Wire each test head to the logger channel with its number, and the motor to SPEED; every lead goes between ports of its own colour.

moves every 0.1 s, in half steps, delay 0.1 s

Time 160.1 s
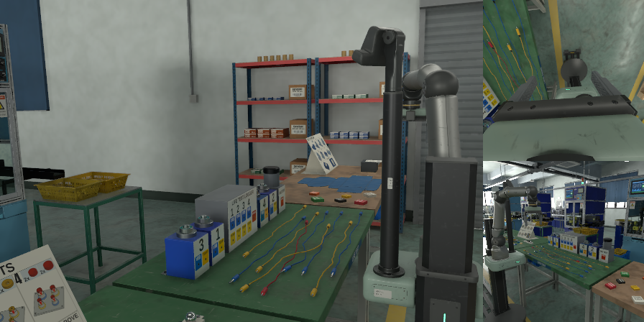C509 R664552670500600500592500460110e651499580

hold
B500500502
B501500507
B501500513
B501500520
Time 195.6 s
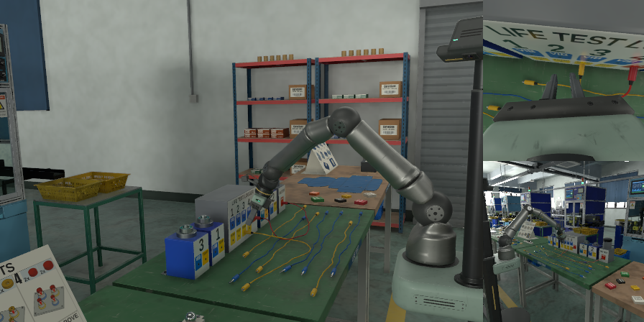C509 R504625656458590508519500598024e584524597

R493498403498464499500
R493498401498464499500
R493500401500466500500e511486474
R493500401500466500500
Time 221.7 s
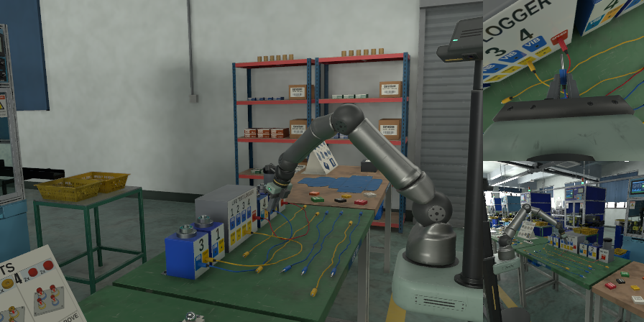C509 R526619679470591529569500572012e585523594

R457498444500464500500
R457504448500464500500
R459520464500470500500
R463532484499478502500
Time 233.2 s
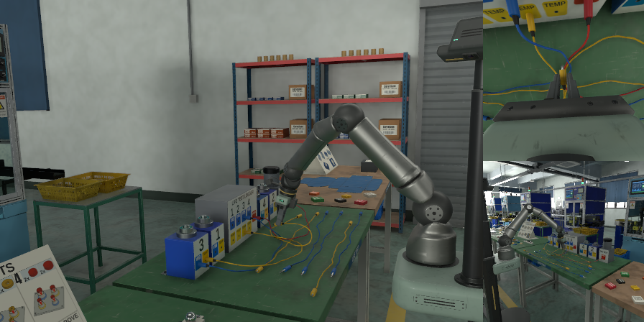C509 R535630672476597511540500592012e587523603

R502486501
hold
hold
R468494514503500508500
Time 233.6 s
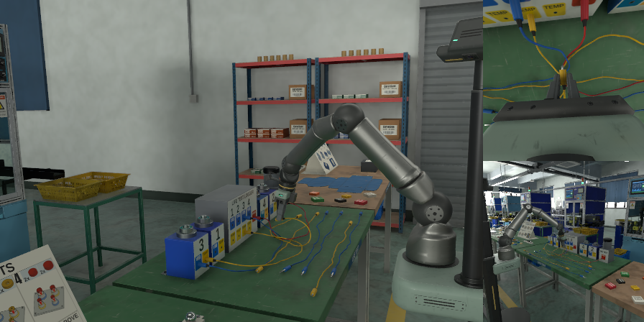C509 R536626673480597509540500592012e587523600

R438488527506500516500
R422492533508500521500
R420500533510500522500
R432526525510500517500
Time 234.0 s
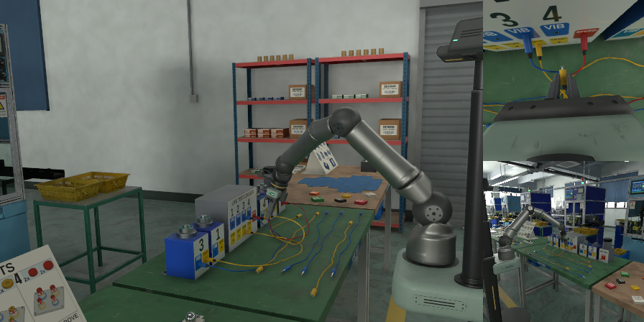C509 R522625678468594514540500592012e585525604

R452554514507500514500
R473562506
R491556500e482524516
R499534497e489514506
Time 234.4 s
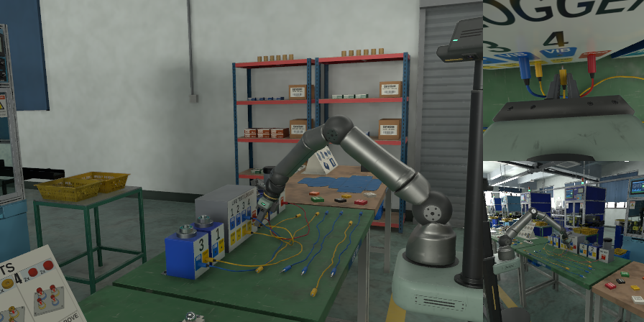C509 R513636681461590517540500592012e581532609

R501512498e497504501
hold
hold
hold
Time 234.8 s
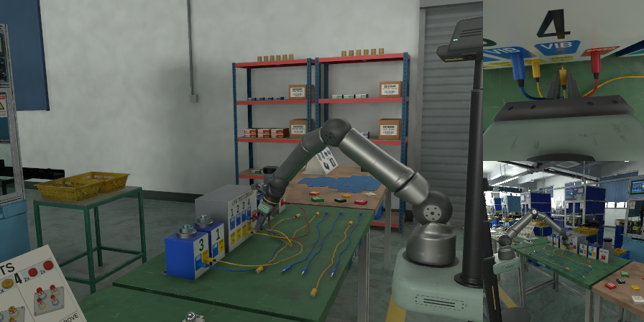C509 R513638681461590517540500592012e579534610

R495500502
R489500506
R484500506
R484500506
R484500506501500503500
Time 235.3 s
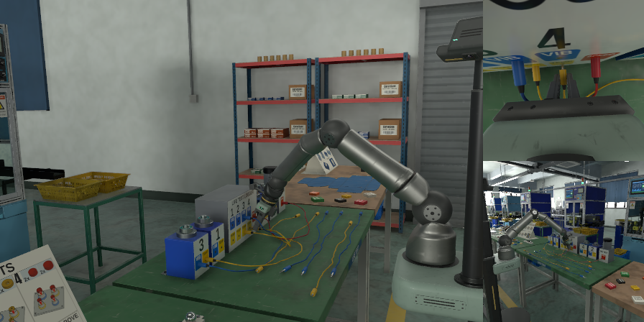C509 R511638682461590517540500591012e578535611

R481500509
R478500510502500505500
R474500510504500506500
R479500508
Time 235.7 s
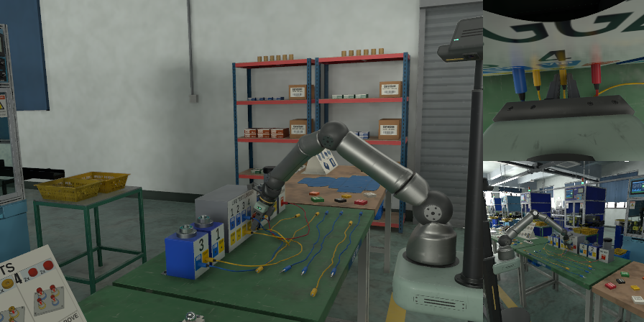C509 R509639683460590517540500591012e577537611

R482500507
R492500503503500503500
R500500500502500501500
R503500499500500500500
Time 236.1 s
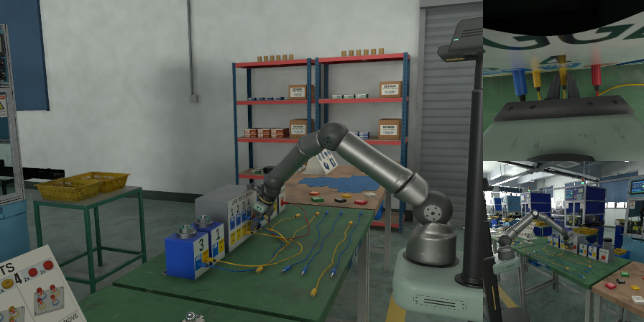C509 R509639683461590517540500591012e577537611

hold
hold
R503500499500500500511
hold
hold
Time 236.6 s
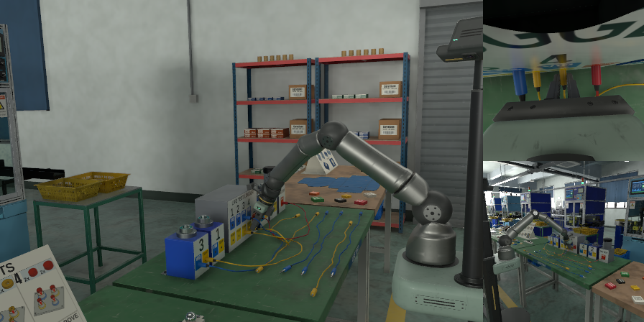C509 R509639683461590518541500591018e577537611

R501498498
hold
hold
hold
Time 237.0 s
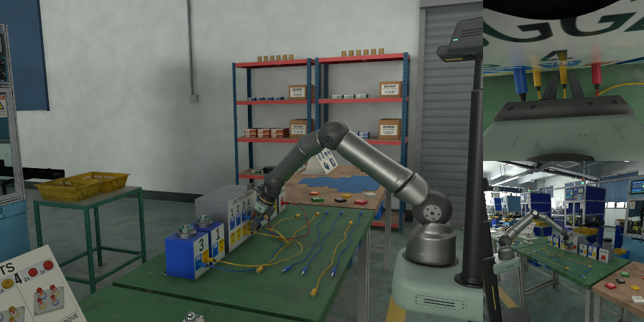C509 R509638682461590518541500591023e577536611

R509474500500504500500
R519446502500512500500
R521432512500524500500
R520436524498534499500
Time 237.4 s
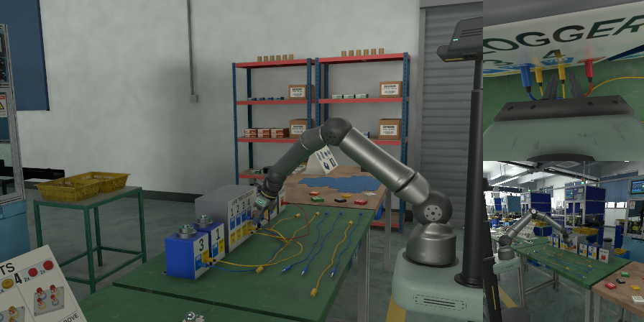C509 R512631683462590520547500589023e579533608

R525444537497536501500e494496473
R534456548497536501500e493502486
R539472556500538500500
R541482562500538500500
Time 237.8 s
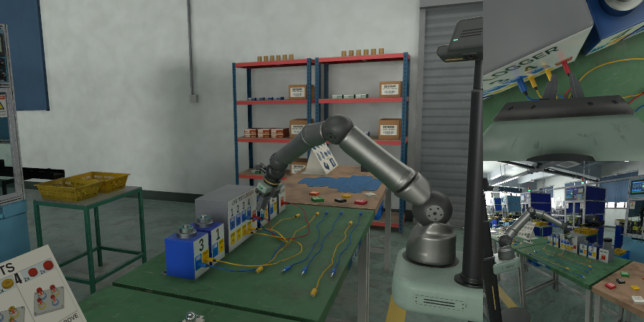C509 R518619692468590529569502572023e579531603

R545490561499536502500
R546496564499536502500
R544498563500538500500
R544500563500538500500
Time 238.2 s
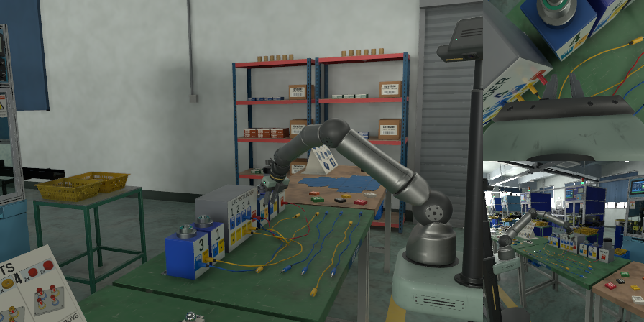C509 R528617706477590536587503550023e577534606

R544500563499536502500
R546500564499536502500e485538528
R545502561500538500500e486540531
R543500561500538500500e491540535
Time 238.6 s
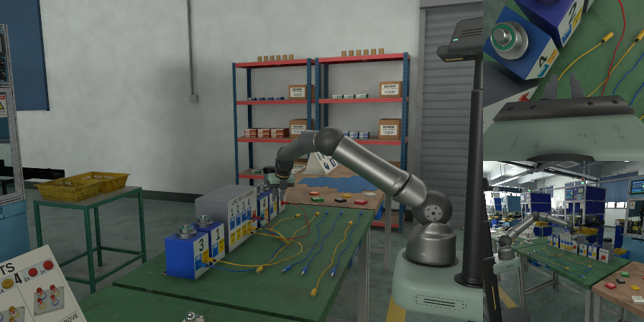C509 R538617720487590541597503523023e574542612

R547500562501536503500
R545502561501536503500
R545502561500536500500
R545506561500536500500
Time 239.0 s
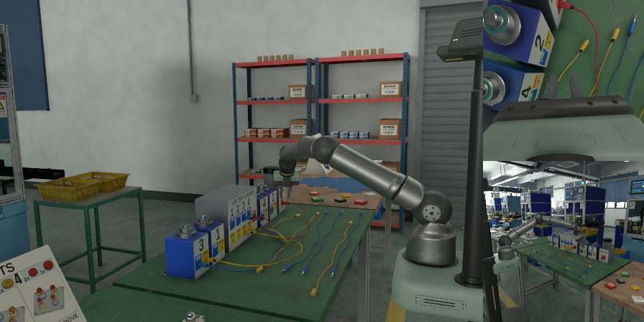C509 R548617733498590543600505495023e573550621

R544512559501536503500
R543518556501538503500
R540530553500538500500
R534544546500536500500
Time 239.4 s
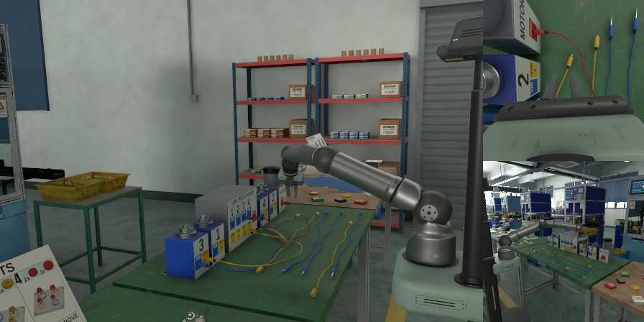C509 R557621746510590541594505466023e576560633

R527556534501536503500
R521564522501536503500
R513566515502530501500
R509560510502524501500
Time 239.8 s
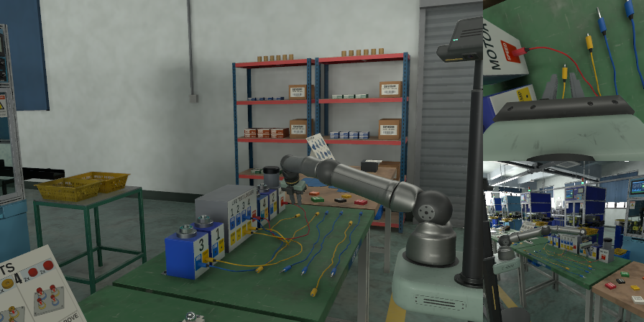C509 R563634753520591538581506442023e581574645

R504534506
R501510503
R500498500500500500500
hold
